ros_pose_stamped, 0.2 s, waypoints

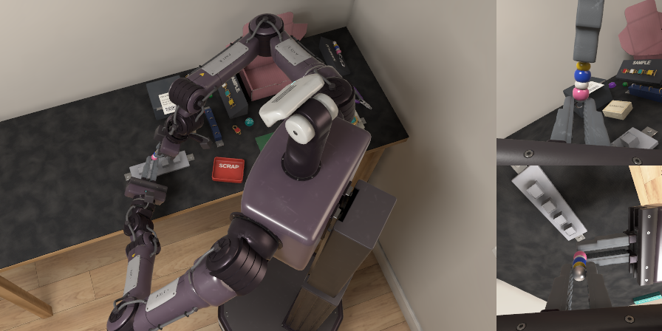R 483 -24 206, 42 20 -89, -39 92 3, 15. L 505 -3 148, 41 -91 3, -81 -37 -45, 11. Base. Camera -70 465 1521, 21 -39 -90, -87 -50 2
right_pose: {position: {x: 0.4826, y: -0.0240, z: 0.2056}, orientation: {x: -0.191, y: 0.952, z: 0.060, w: 0.232}}
right_gripper: {position: 0.0150}
left_pose: {position: {x: 0.5053, y: -0.0026, z: 0.1483}, orientation: {x: 0.482, y: -0.505, z: 0.674, w: 0.240}}
left_gripper: {position: 0.0107}
base: {forward: 0.0000, left: 0.0000, turn_left: 0.000}

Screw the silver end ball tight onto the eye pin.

right_pose: {position: {x: 0.4826, y: -0.0234, z: 0.2057}, orientation: {x: -0.193, y: 0.951, z: 0.061, w: 0.232}}
right_gripper: {position: 0.0250}
left_pose: {position: {x: 0.5051, y: -0.0034, z: 0.1492}, orientation: {x: 0.481, y: -0.504, z: 0.675, w: 0.243}}
left_gripper: {position: 0.0000}
base: {forward: 0.0001, left: 0.0000, turn_left: 0.000}
